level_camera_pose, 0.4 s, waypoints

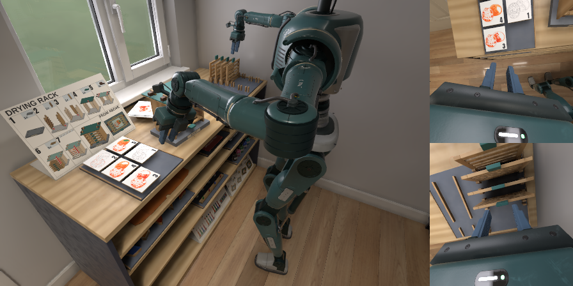R 119 439 1573, -15 98 9, 51 0 86, 46. L -156 426 596, -39 91 15, 73 21 65, 24. Base. Camera 654, -1 60 80, 100 2 0
R530610643485598509551500586046 L461606399461591515573521565024 B500500500

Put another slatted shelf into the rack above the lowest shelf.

R529624645
